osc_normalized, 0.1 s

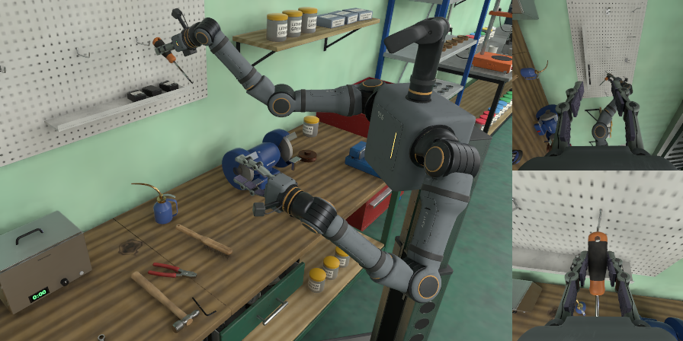R 734 -505 1553, 60 -70 -39, -74 -67 6, 31. L 563 98 1403, 61 -79 9, -6 7 100, 50. Camera 717 965 1931, -18 -84 -51, -98 20 3

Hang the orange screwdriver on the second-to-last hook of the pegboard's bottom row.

[0.026, -0.018, 0.022, 0.000, 0.000, 0.000, 1.00, 0.000, 0.000, 0.000, 0.000, 0.000, 0.000, 0.06]
